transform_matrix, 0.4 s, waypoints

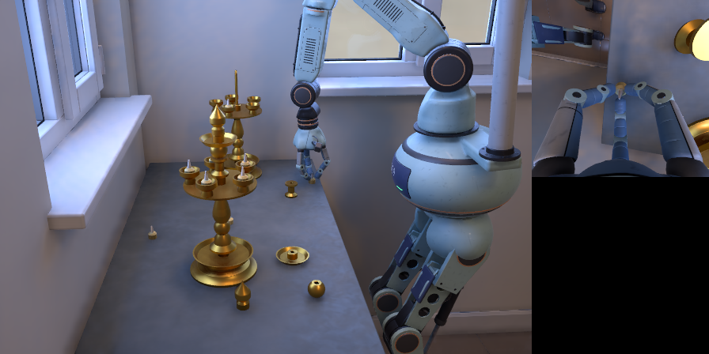R 310 -125 30, -10 0 -100, 93 -36 -9, 16, tips 0 -16 146, 14 8 147, -14 8 147. Base. Camera 525 1345 648, -5 -92 -39, -100 5 -1
matrix: 0.357 0.929 -0.099 0.310 0.934 -0.358 0.005 -0.125 -0.031 -0.094 -0.995 0.030; gripper: 0.016; thumb: 0.000 -0.016 0.146; index: 0.014 0.008 0.147; middle: -0.014 0.008 0.147
base: 0.000 0.000 0.000

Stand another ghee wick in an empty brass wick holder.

matrix: 0.357 0.929 -0.099 0.309 0.934 -0.358 0.004 -0.125 -0.031 -0.094 -0.995 0.030; gripper: 0.006; thumb: 0.000 -0.012 0.146; index: 0.010 0.005 0.147; middle: -0.010 0.005 0.147
